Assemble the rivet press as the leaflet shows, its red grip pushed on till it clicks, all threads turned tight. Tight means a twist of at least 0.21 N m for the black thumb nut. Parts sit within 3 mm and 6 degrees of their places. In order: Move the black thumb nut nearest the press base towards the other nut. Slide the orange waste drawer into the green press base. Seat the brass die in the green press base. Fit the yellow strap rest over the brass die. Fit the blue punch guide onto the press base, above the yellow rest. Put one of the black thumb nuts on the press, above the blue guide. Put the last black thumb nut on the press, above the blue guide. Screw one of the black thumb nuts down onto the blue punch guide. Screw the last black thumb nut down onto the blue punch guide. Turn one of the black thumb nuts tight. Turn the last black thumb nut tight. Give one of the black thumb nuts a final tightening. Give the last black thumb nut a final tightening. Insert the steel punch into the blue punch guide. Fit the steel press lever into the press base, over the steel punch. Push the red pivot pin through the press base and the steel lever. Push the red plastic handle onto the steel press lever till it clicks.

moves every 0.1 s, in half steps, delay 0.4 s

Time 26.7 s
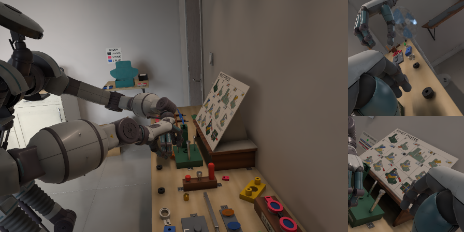C518 R491604465532589533572454552046t521525653i534592655m509591654e382558345 L484626517504593464491537593054t521479653i534405655m509405654e401595637

R520532470503556521500 L494466603493462496500e411460574
R518532470502556523500 L494464600494462498500e412454567
R518532470503556524500 L494464600494462498500e414450561
R519530469503556524500 L495462601494462495500e414446555
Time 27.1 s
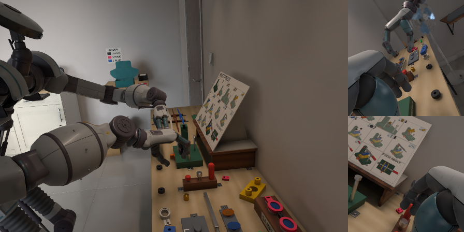C518 R494610459529592525593466516046t521525653i534592655m509591654e384566348 L481615534515592463471540587054t521479653i534405655m509405654e387586654

R519534469503556524500 L494468600495462496500e416446549
R519530472502554523500 L495466595495464496500e421444540
R518532473502552523500 L496468588494466498500
R515526476503544518500 L496472573494472498500
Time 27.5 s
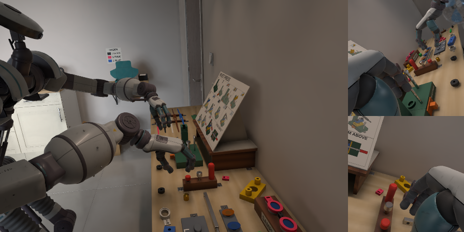C518 R498617451522596519596482476046t521525653i534592655m509591654e391574354 L481607555527590465449544573054t522479653i534405655m509405654e368576667

R510522482501532514500 L496484554497480497500
R506510490498518509500 L499490528500488497500
L501496508500496500500
L500500500
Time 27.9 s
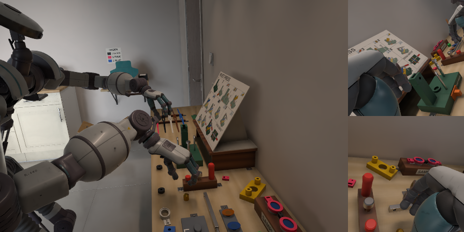C518 R501623445514598516582497443046t521525653i534592655m509591654e400580361 L480600574537588469434548557054t522479653i534405655m509405654e353565675

hold
hold
hold
R500520500t500504500i500496500m500497500
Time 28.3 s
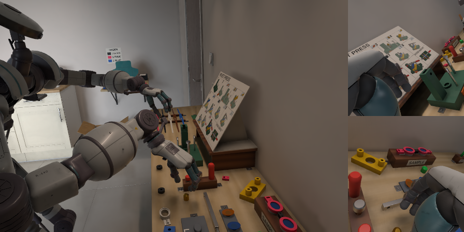C518 R502624444512598514577500436046t521525653i534592655m509591654e402582363 L480599578539587470431549553054t522479653i534405655m509405654e350563676

R500538500t500506500i500495500m500495500
R500552500502500501500i500495500
R500552500t500504500i500496500m500496500
R498546499m500499500
R500534500t500499500
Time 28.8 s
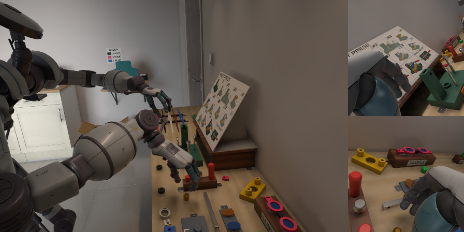C518 R502627444512598514577500437043t521526653i534590655m509590654e401583364 L480599578539587471431549553054t522479653i534405655m509405654e350564676

R500520500t500501500i500499500m500499500
Rt500506499i499497499m500497499
Rt500501500i500499500m500501500
Rm500499500
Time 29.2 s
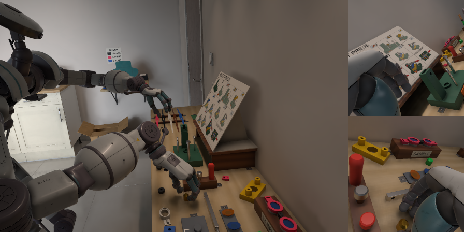C518 R502637444511598515577501437034t522531653i534585655m509586654e400587365 L480599578539587471431549554054t522479653i534405655m509405654e350564676

Rt500499501i500500501m500500501
Rt500504500i500496500m500497501
Ri500494500m500496501
Rt500505500i500494500m500495500
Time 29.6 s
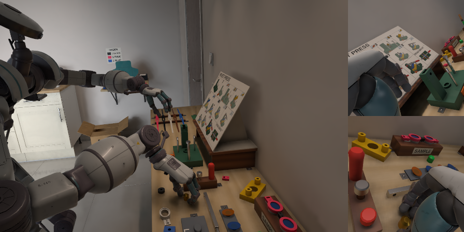C518 R502638444511598515577501437031t521532653i534584655m509584654e400587365 L480599578539587471431549554054t522479653i534405655m509405654e350564676

Rt500504500i500494500m500495500
Rt500504500i500494500m500494500
Rt500504500i500494500m500495500
Rt500504500i500494500m500495500
Rt500499500i500499500m500495500
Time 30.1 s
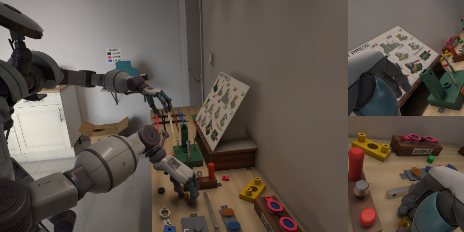C518 R502638444511598515577500437020t522538653i534577655m509580655e400587365 L480599578539587471431549554054t522479653i534405655m509405654e350564676

Rm500495500
Rt500502500i499498499m500499500
Rt500508498i499494498m500500499
Rt501513497i499492498m500498498
